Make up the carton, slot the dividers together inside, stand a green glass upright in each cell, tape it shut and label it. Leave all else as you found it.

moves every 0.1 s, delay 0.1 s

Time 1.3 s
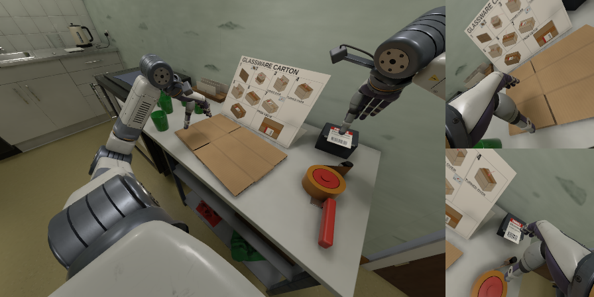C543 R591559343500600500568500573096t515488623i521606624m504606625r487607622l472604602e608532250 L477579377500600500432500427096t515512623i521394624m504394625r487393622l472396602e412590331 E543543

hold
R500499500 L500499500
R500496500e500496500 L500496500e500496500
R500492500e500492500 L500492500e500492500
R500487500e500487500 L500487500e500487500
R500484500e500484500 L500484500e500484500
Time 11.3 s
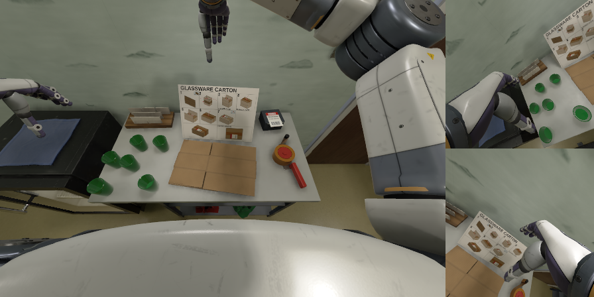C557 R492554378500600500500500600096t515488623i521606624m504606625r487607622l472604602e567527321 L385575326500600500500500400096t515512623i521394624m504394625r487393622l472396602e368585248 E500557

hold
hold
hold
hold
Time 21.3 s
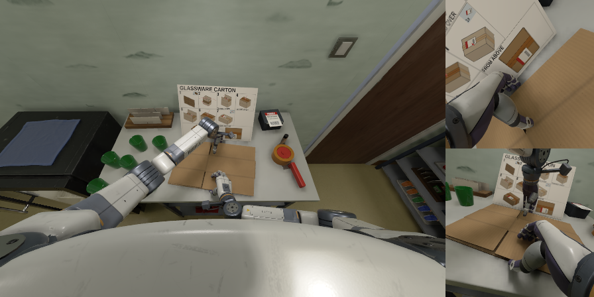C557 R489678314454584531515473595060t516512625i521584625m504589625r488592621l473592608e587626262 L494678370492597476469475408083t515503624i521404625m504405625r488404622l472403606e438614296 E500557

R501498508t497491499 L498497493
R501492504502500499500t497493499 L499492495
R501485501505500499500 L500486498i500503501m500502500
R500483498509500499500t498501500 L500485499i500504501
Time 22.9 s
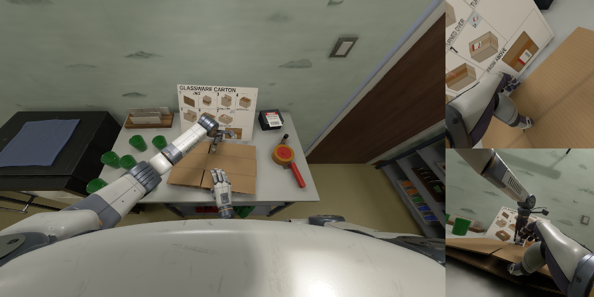C557 R489665315462551577509419558071t515504624i521590625m504591625r488591622l473592608e581629259 L494673368491596474469472409082t515503624i521406626m504404625r488404622l472403606e437613295 E500557

R501496509502500500500t500509500i500495500m500497500 L501502502497500502500i500503501
R502496509t501514500i500492500m500496500 L500500500498500501500i500502500
R502496508t500510500i500496500 L500500499498500501500
R501496508t499496500i500499500m500497500 L500500499497500501500i500501500
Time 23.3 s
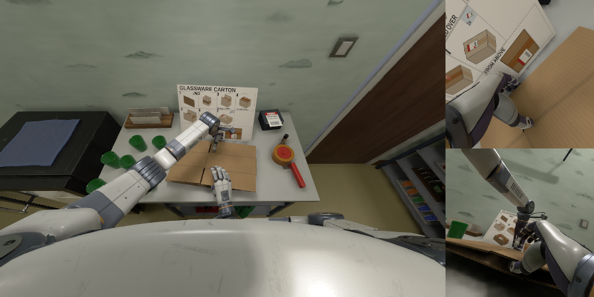C557 R489664318462548579509417555060t516512624i521585625m504588625r488586622l473587609e581628260 L494674369489594469470467410082t515503624i521407626m504404625r488404622l472403606e440611298 E500557

R501497507t499496500i500495500m500495500r500495500l500495500 L500499501t500503500i500498500m500497500r500497500l500498499
R501497506m500495500 L501494507500500500500i500497500
R500497503t500499500m500495500r500495500l500495500 L501487512503500499500
Ri500495500m500495500r500495500l500495500 L501479509507500497500i500498500
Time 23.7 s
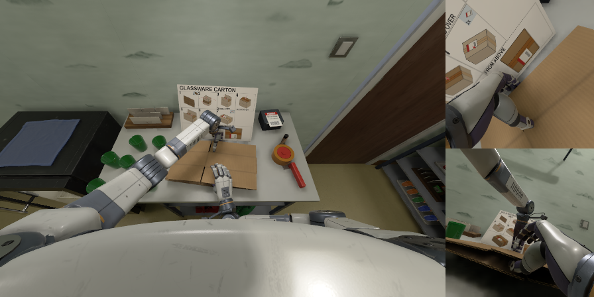C557 R490662320462548579509417555056t515511624i521581625m504584625r488583622l473584609e582628262 L494674369489594467470465411086t515504624i521404625m504403625r488402622l472402606e441610299 E500557

R500498499i500495500m500495500r500495500l500495500 L499474501510500497500
R500498499i500495500m500495500r500495500l500495500e501499504 L496473495510500496500e473506490
R500497499i500495500m500495500r500495500l499495500 L492473494509499494500
R500497500i500495500m500495500r500495500l499495500 L481477495506497490500
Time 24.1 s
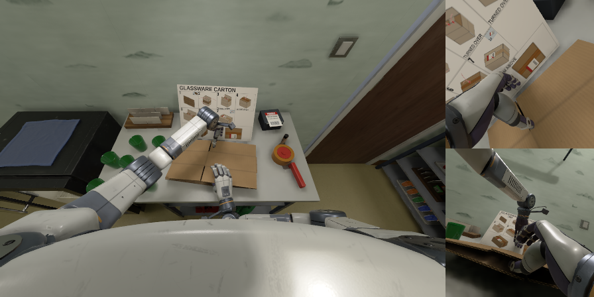C557 R490661321462548579509417555051t515510624i521575625m504578625r488577622l473578609e582627262 L494665372492597476469475408089t515506624i521401625m504401625r488401622l472401605e435611297 E500557

R500496501i500495500m500495500r500495500l500495500 L470481495503495487500
R500496501i500495500m500495500r500495500l500495500 L461485495501494484500
R499496500i500495500m500495500r500495500l500495500 L459485494500493483500
R500496500i500495500m500495500r500495500l500495500 L457485494500493482500
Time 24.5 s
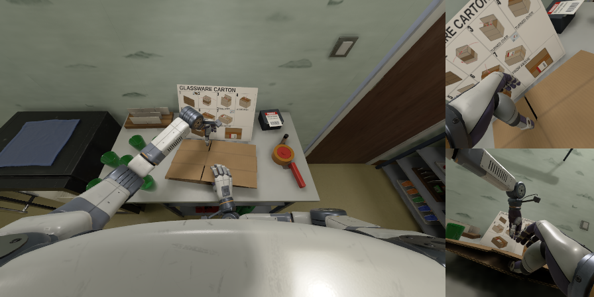C557 R490660321462548579509417555045t515510625i521568625m504571625r488570622l472571609e583627263 L484656370510598484472488405089t515506624i521401625m504401625r488401622l472401605e420614290 E500557

R500496501i500495500m500495500r500495500l500495500 L458485494500493482500
R501496501i500495500m500495500r500495500l500495500 L458486494500493482500
R500496500i500494500m500495500r500495500l500495500 L458486494500493482500
R500496500i500494500m500495500r500495500l500495500 L458487494500493483500
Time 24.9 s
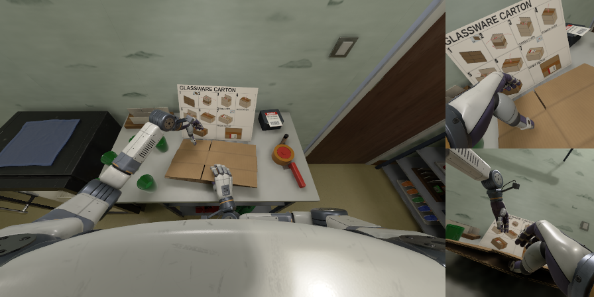C557 R490658321462548579509417555038t515510625i521562626m504565625r488564622l472565609e583627263 L468649368536592487479494402089t515506624i521401625m504401625r488401622l472401605e405614278 E500557

R500496500i500494500m500495500r500495500l500495500 L459487494500493483500
R500496501i500494500m500495500r500495500l500495500 L458486494500493482500
R500496501i500494500m500495500r500495500l500495500 L458486494500493482500
R500496501m500495500r500495500l500495500 L459487494499493483500
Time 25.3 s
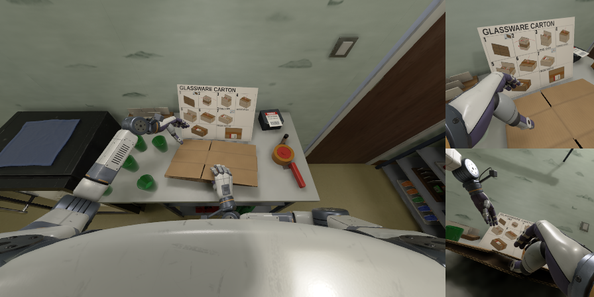C557 R490657321462548579509417555033t515510625i521556626m504559625r488558622l472559609e584627263 L454644366556582491487498401089t515506624i521401625m504401625r488401622l472401605e395613267 E500557

R500496500i500497499m500495500r500495500l500496500 L459487494499493482500
R500496500t500508500i500498499m500499500r500494500l500495500 L459487493500493482500
R500496500t500513499i500496499m500500499r500494500l500495500 L462488493500493483500
Rt501518498i500494498m500499498 L475492496500496489500
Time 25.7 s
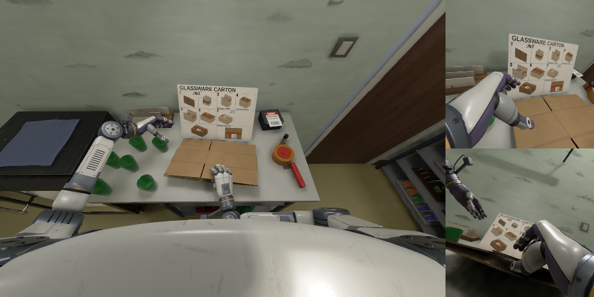C557 R490655322462548579509417555026t515511625i521550625m504553626r488551622l472553609e584626263 L435637363577563498498500400089t515506624i521401625m504401625r488401622l472401605e390612258 E500557

Rt501520497i499491497m500497498
Ri499493497 L500500500
Rt501513497i499493497m500494499
Rt501512497m500493499r500497498
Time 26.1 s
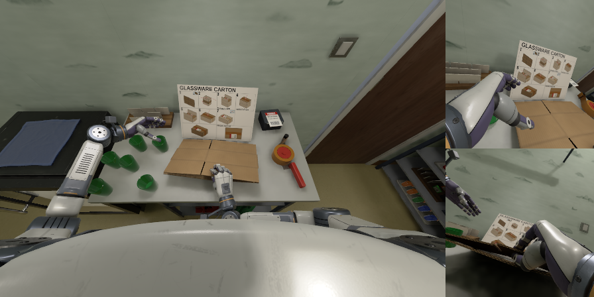C557 R490654322462548579509417555003t516529623i520544623m504551623r488548622l472549609e585626263 L429634362583556501502500400089t515506624i521401625m504401625r488401622l472401605e390612256 E500557

hold
R501497502499500500500t501512497m500496500
R504483510496499500500t501513497m500497500
R509468519492498501500t501514496r501498499
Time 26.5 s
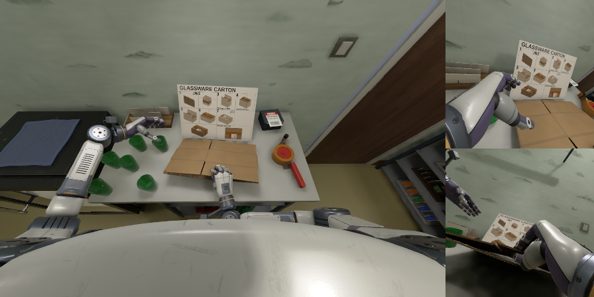C557 R490654322462548579509417555000t515530623i520543623m504546623r487547621l472549609e585626264 L429635362583556501501500400089t515506624i521401625m504401625r488401622l472401605e390612256 E500557

R514463524488496501500m500497499e529481517
R517465525485495502500t501514496i500493497e531477520
R518467525483494502500e531473521
R517470524482494502500m501497498r500500501e529471521
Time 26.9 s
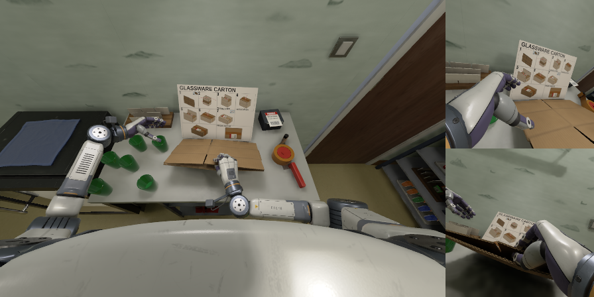C557 R495641330458559569507427568000t516530623i521544623m504545624r488546621l472549609e595619269 L429635362583556501501500400089t515506624i521401625m504401625r488401622l472401605e389612256 E500557

R515472525482494501500
R513475527482494500500
R511477530482495500500t501515496m501496498r500498499
R510479531481495500500e513461532
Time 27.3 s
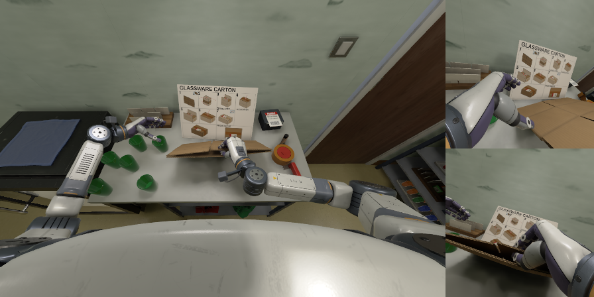C557 R501630340452573548501446584000t516530623i523543623m504545624r488547622l472549609e605607279 L429635362583556501501500400089t515506624i521401625m504401625r488401622l472401605e389612256 E500557

R508481532481495500500e509458533
R506482535481496499500
R503485539480497499500
R499487542480497499500
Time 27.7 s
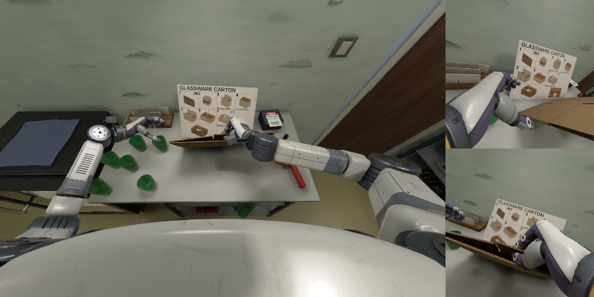C557 R504623352450583525495469595000t516530624i523543623m505545624r487546621l472549609e609591291 L429635362583556501501500400089t515506624i521401625m504401625r488401622l472401605e389612256 E500557

R498488545481498499500
R497489542482498499500e481465531
R498493526488499499500
R499496510
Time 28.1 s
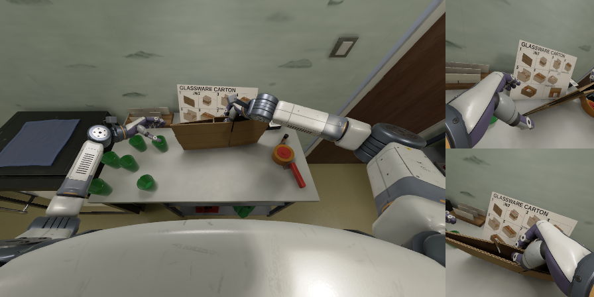C557 R504618368451587500492495600000t516530624i523543623m505545624r487546621l472549609e604577304 L429635362583556501501500400089t515506624i521401625m504401625r488401622l472401605e390612255 E500557

R501500499499500500500
Rt502515496i497493497r501500500 L500499499
hold
Rt503523492i496489494m500494496r500499499 L512500501
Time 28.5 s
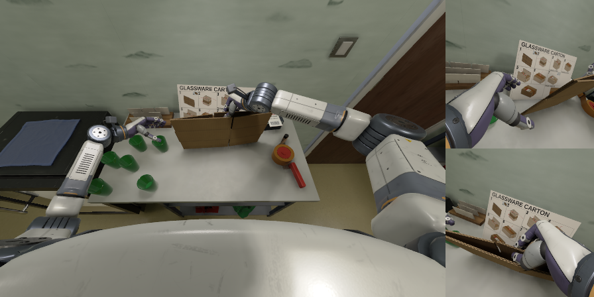C557 R504617371451587496491499600000t516530624i523543623m505545624r488546621l472549609e602575307 L429635362583556501501500400089t515506624i521401625m504401625r488401622l472401605e389612256 E500557

Rt502525490i495487493m500493496 L533501501
Rt503526490r500498499 L550500499
Rm499493496 L555500497
R500499500500501500500 L545499490500499500500
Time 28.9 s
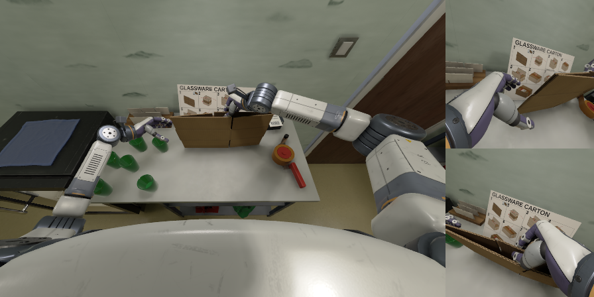C557 R504618371451587496491499600000t516531623i521544624m505544624r488545621l472549609e603575306 L441635362583556501501500400089t515506624i521401625m504401625r488401622l472401605e392615256 E500557

R498499500500503500500 L527500479500497500500
R496499499500504500500 L512500469500496500500
R495499498500505500500 L506500464500496500500
R494499499500505500500 L506499464500496500500
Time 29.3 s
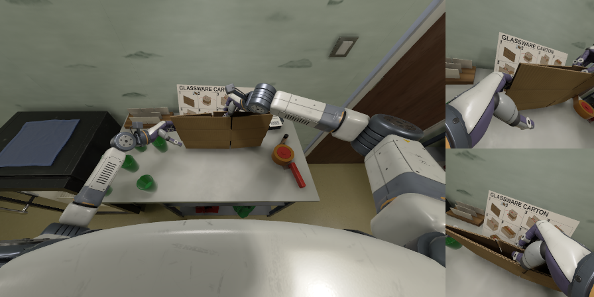C557 R503618371451587497494500600000t516531623i520544624m504544624r488544621l472549609e601575306 L453635357583556503504500400089t515506624i521401625m504401625r488401622l472401605e393617249 E500557

R493499500500505500500 L508500464500495500500
R491500500500504500500t503524491i498487493m501492495r501497498 L509500465500494500500
R487500500r501495497l501498499 L511501466500494499500i500499500
R483500500 L513500466500493499500
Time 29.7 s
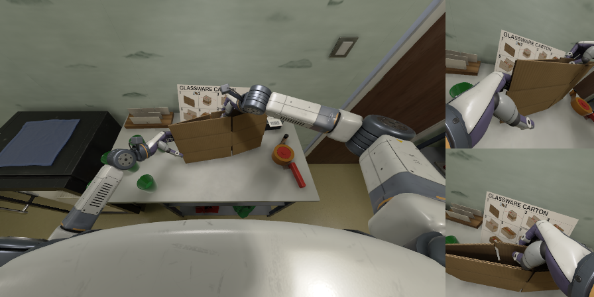C557 R500617371451587501500500600000t515531623i521544623m504545624r487547622l472550610e599577308 L456635341582556510512500401089t515506624i521401625m504401625r488401622l472401605e392617234 E500557

R480499500 L516501467500493500500
R476499500 L519501469500492500500i500502500
R472499500e477502510 L523501472500492500500
R467500500500502501500e472502511 L526500478500491500500i501504501
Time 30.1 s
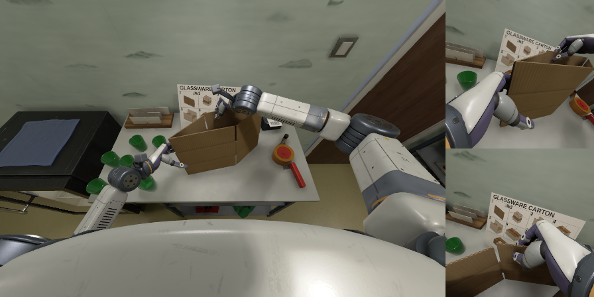C557 R493617371451587501500500600000t515530624i521543623m505545624r487547621l472550609e593578311 L461635328581556519523500403091t515506624i520398625m504401625r488401622l472401605e401619217 E500557

R465500499t505526490e470504510 L529500486500491500500
R464500499e468503510 L529501496500493500500
R464500499500503500500 L528501505500495500500i502503501
R465500500500505500500 L527500515e525513516
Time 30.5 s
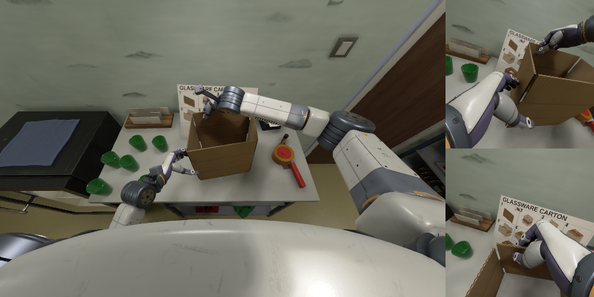C557 R479618371451587501501499600000t515530624i521543623m505545624r487547621l472550609e581579315 L471635322577556530535500407090t515506624i520400625m504401625r488401622l472401605e422625206 E500557

R469501500500507500500i498489495l500498500 L524500522e505512530
R476500500500507500500 L518501523i501504501e495510532
R485500499499505500500 L510500516e498507522
R499500499499501500500 L501500501e496500504
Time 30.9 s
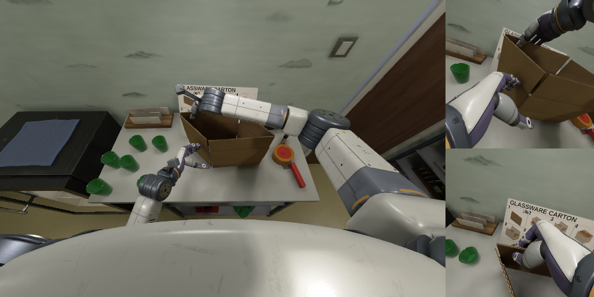C557 R467617371451587505507499600000t515530624i520542623m505545624r487547621l472550610e569580317 L481635329577556532538500407089t515506624i521402626m504401625r488401622l472401605e428629214 E500557

R513500499500497500500t506527490i499492496m500491494r502493497 L493500485500500500500i501500500e489493485
R524501499500495500500 L485501476
R529502499500494500500t505526490i499490495l501499499 L480502478500501500500i501499499
R529504500499495500500i498488494r501496498 L478504485500502500500i500498499
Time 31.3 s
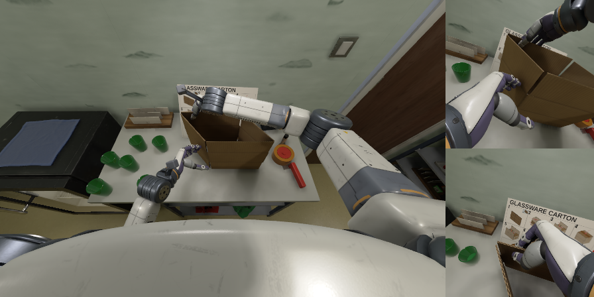C557 R469617371451587503505499600000t516531623i521543623m505545624r487546621l472549610e572580317 L479635327577556532538500407088t515506624i522404626m504401625r488401622l472401605e424627211 E500557

R526506502499496500500 L479506493500504500500
R520506502500497500500t502513496i499493497m500496497r501499499e520497495 L481506498500504500500i499498500
R512503501t499500500i501500500m500501500r500501500 L482503501500503500500
R506501500500499500500t500498500i501502501m500503500r500503500l499502501 L486501501
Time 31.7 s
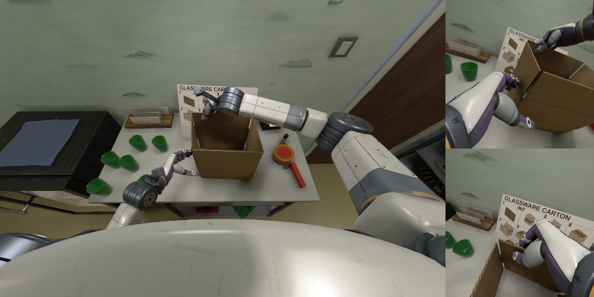C557 R480619371450587500498500600000t516531624i520544623m505544624r488543620l473548609e583580314 L471636322578556529535500406089t515506624i522402625m504401625r488401622l472401605e411621208 E500557

Rt500496499i501504501m500505500r499505501l499505501
Rt500492500i501514501m501517501r498519503l499515501
Rt499491500i501522500m500516501r499515501l499517501
Rt499497501i500518500m500513501r500511500l500510500
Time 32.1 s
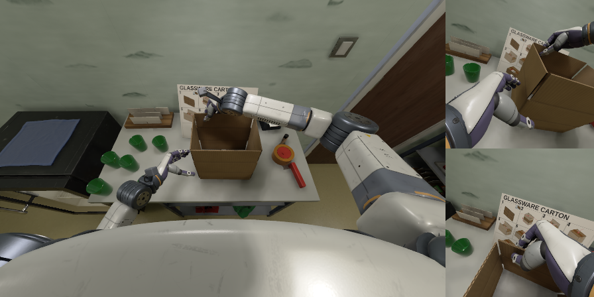C557 R483620371450587499497499600008t516526623i521548625m505551624r487551621l472554610e585579314 L467637322578556527533500406089t515506624i521401625m504401625r488401622l472401605e406619209 E500557

Rt499504501i500510501m499506501r501506499l501506499
Rt500503501i500507501m499508501r501510500l501507499 L497498501t500505499i500495499m500494500r500494500l500496498
Rt500501500l500508499 L483488510t500507499i500493499m500492500r500493500l500494497
R500498500 L470478519r500494500
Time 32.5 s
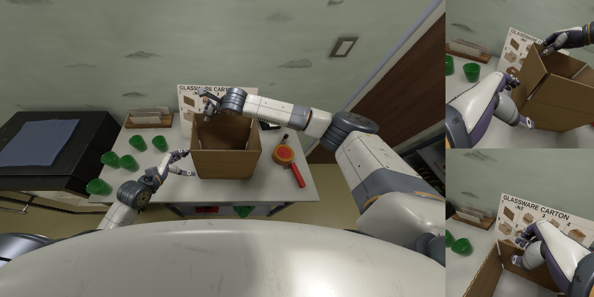C557 R483620371450587499497500600026t515524625i521566625m504565625r487565621l473567609e584579314 L466637322578556527533500406091t515506624i521400625m504400625r488399622l472400605e406619209 E500557

R500488500 L475472516
R499480500 L489473507
R500483499 L499482500
hold
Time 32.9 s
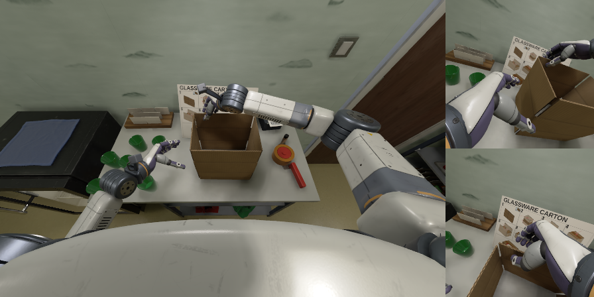C557 R483616371450587499497499600031t515524624i521570625m504570625r488570622l472572609e585577314 L458627327578556527533500406096t515513623i521394624m504393625r488393622l472395602e397616215 E500557

R501498500
hold
hold
hold
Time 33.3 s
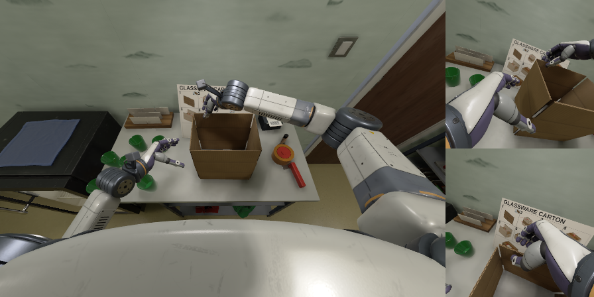C557 R483614371450587499497499600031t515524624i521570625m504570625r488570622l472572609e585577315 L458625327578556527533500406096t515513623i521394624m504393625r488393622l472395602e397616216 E500557

hold
R501499499 L500498499
R501493500e500492500 L500493500e498492501
R500485500e500483500 L500485500e498483501
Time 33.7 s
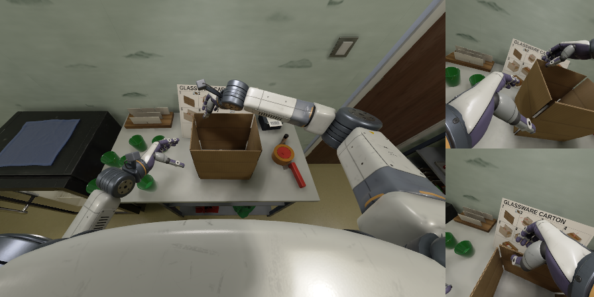C557 R483614371450587499497499600031t515524624i521570625m504570625r488570622l472572609e585577315 L458625327578556527533500406096t515513623i521394624m504393625r488393622l472395602e397616216 E500557

R499478500e500478500 L500479500e499478501
R500478499e500478500 L500478499e500478500
R500482500e500481500 L500481500e501480500
R500490500 L500489500e501488500
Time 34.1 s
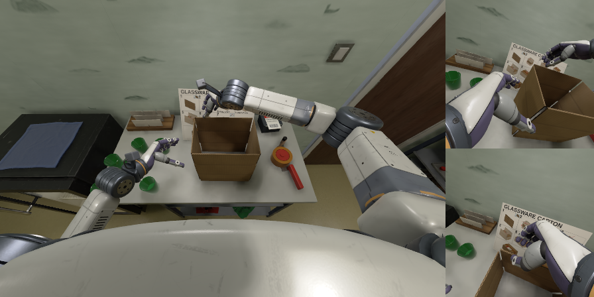C557 R483613371450587499497499600031t515524624i521570625m504570625r488570622l472572609e585576315 L458624327578556527533500406096t515513623i521394624m504393625r488393622l472395602e396615216 E500557

R500498500 Le500496500
hold
hold
L500500500
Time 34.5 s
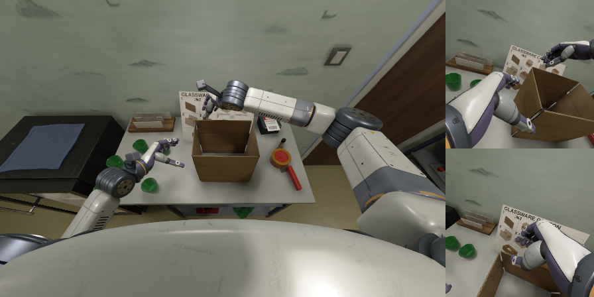C557 R483614371450587499497500600031t515524624i521570625m504570625r488570622l472572609e585576315 L458625327578556527533500406096t515513623i521394624m504393625r488393622l472395602e396615216 E500557

hold
hold
hold
hold
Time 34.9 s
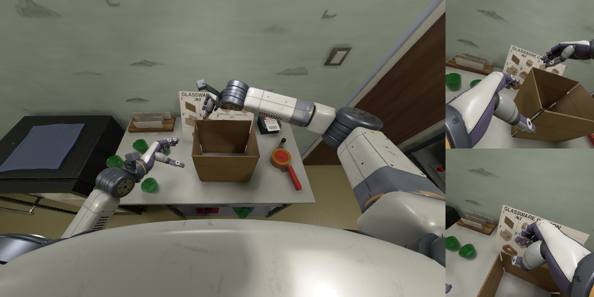C557 R483614371450587499497499600031t515524624i521570625m504570625r488570622l472572609e585576315 L458625327578556527533500406096t515513623i521394624m504393625r488393622l472395602e396615216 E500557

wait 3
R502499499500499500500t500499500i500501500m500502500r500501500l500501500 L501499500500501500500
R511497495503495500500t500497500i500502500m500503500r500503500l500503500 L503498502502507503500
R521494490506490499500t500495500i500505500m500505500r500505500l500505500 L505496504505513507500
R526493486507487499500 L507494505507516509500
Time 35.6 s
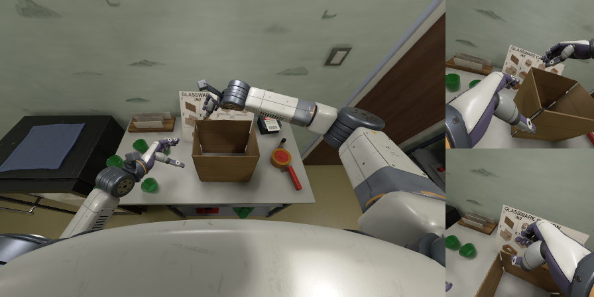C557 R484613370451587499495498600033t515523624i521571625m504571625r488572622l473574609e587576314 L458625327579557525529502404096t515513623i521394624m504393625r488393622l472395602e394614217 E500557

R527493485507486500500t500495500i500505500m500505500r500505500l500505500 L508494504508517509500
R527493485507486500500t500496500 L508495504507517509500
R527494485507485500500t500495500i500505500m500505500r500505500l500504500e534488482 L507494504507518509500
R527494486507485499500t500496500l500503500e531484483 L507494505507517509500
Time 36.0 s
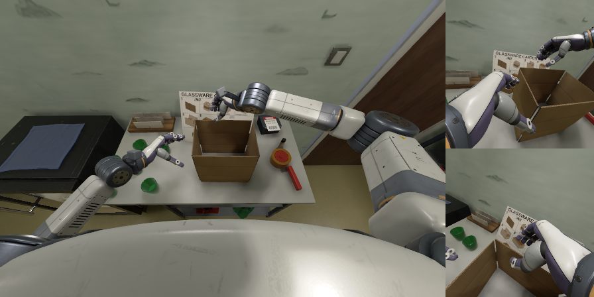C557 R493611365451587499479489597043t515518624i522576625m504576626r488577622l473579609e601574308 L461623328576563515509512401096t515513623i521394624m504393625r488393622l472395602e381605229 E500557

R527497486507486499500t500495500i499505500m500505500r500505500l500505500e530486481 L507494504508517509500
R527499486507486500500t500496500e527486481 L508495504507517508500
R527501485507486500500t500495500i500505500m500505500r500504500l500505500 L508494504507517508500
R528501485507486499500t500496500r500504500l500501501 L508494504507517509500
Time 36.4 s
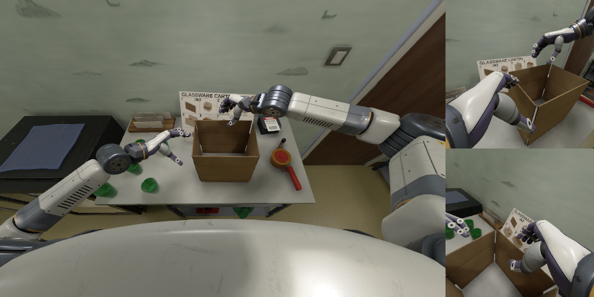C557 R506609358453588498457479588055t515512624i521582625m504582626r488583622l473585609e613568300 L464621330569573503480523405096t515513623i521394624m504393625r488393622l472395602e373595242 E500557

R527501486507486499500t500495500i500505500m500505500r500505500l500503500 L508494504507517509500
R527502486507486500500t500496500i500504500r500504500l501500501 L508495504507517509500
R526502486507486500500t500495500i500505500m500505500r500505500l500503500 L508495503508517509500
R526501486507486499500t500496500m500504500l500503499 L508495503508517509500
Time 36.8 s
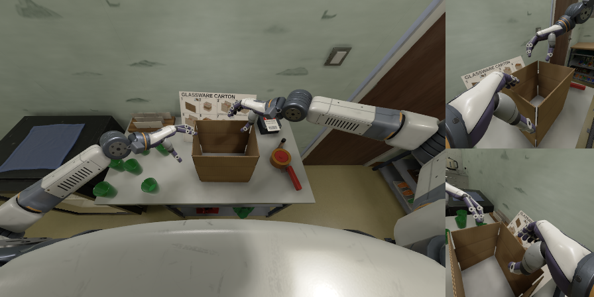C557 R517610352454589498441471575065t515507624i521587625m504587626r487588622l473588609e623562292 L467619331559581495454528415096t515513623i521394624m504393625r488393622l472395602e372593252 E500557

R527501486507486499500t500495500i500505500m500505500r500505500l499506498 L509494503507517509500
R527502485507486500500t500496500m500504500 L509494503507517508500
R527503485507485500500t500495500i500505500m500505500r500505500l499507497 L509495504507517508500
R527502485508485499500t500496500l500505498 L508495504507517509500
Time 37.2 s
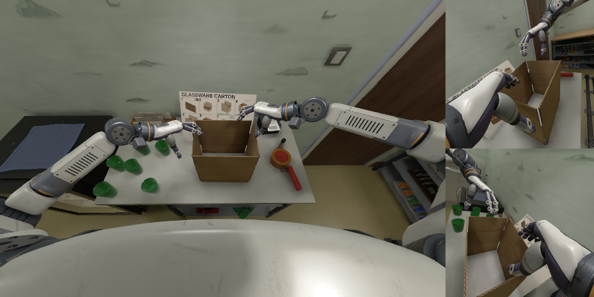C557 R527610347455589498429466562075t515502624i521592626m504592626r487592622l473591609e629563282 L469618332548587491435529430096t515513623i521394624m504393625r488393622l472395602e376594261 E500557

R527502486508485499500t500495500i500505500m500505500r500505500l500505498 L508495503507517509500
R526504486507486500500 L509494503507517509500
R526506486507486500500t500495500i500505500m500505500r500505500l500505498 L509495503507517509500
R527508485507486499500 L509495503507517509500
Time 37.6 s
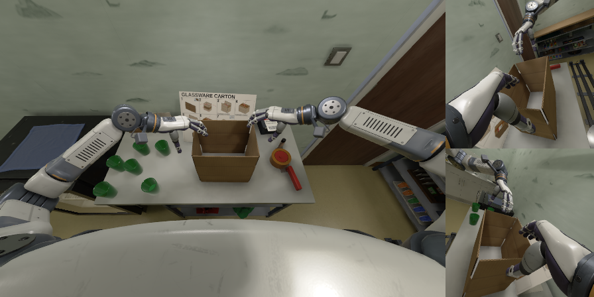C557 R537611341456590499418460542086t515496624i521598626m504597626r487598622l472597606e633567273 L472616333535593491417526451096t515513623i521394624m504393625r488393622l472395602e380595271 E500557

R527509486507486499500t501495499i500504499m500505499r500505500l500504498e507497485 L508495502507517509500
R526510486507486499500e505498488 L508494502507517509500
R527511486508486499500t500496499i500504499m500505500r500505500l499503498e504499489 L508496502507517509500
R525513486507486500500e503499492 L509499503507515508500
